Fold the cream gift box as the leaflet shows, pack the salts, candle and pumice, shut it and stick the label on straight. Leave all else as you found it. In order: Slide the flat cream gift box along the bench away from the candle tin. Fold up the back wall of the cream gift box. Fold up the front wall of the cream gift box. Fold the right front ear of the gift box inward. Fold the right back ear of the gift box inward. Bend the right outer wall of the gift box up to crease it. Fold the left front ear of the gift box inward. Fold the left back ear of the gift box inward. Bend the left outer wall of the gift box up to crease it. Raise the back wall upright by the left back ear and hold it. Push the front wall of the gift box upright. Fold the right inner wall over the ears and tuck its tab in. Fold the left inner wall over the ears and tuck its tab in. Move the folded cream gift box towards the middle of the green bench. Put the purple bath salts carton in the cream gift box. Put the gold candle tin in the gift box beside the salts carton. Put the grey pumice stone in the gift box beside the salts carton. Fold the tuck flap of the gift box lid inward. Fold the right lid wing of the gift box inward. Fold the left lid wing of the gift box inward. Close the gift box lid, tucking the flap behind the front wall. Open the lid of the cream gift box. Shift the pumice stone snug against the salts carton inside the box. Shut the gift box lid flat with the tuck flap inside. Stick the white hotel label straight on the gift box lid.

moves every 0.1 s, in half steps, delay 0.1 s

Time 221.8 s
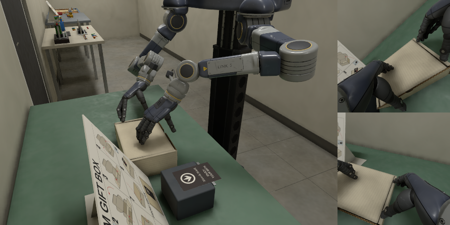C528 R465618457516588455405502469088t519496625i522599626m504598626r487602622l472601604e458601558 L488616424503600501594496534096t515512623i521397625m504392625r487393622l472396602e585551410

hold
Lm501499501
hold
R503514499 L502506501
R503508499 L502500501m501499501
R502502501 L500486500
R501496503 L500468500m501500501
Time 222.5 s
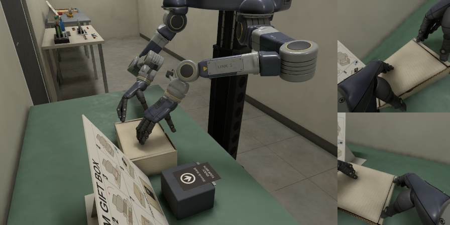C528 R466617457516588455405502469087t518497626i522599626m504598626r487602622l472601604e458601558 L488615424504600502594495534096t515512623i521396625m504392626r487393622l472396602e585550410

R498482510e489490500 L523470484500502511500t500492501i500508500m500510500r500508500l500506503e544474504
R495462522t498504500e483486503 L563494456497504536500t500489501i500511500m499514499r500512500l500509505e630510528
R491456529t499490498i500505499m500503500e486486507 L580508444496506544500t500486501i500512500m499511499r500511500e658538549
R488472527505498502500e487488510 L561508457497504536500t500487500i500511500m500512500r500511500l500506503e610532547
R483490519505498502500e490490509 L531506474499502522500t500488500i500513500m500512500r500511500l500508503e553512528
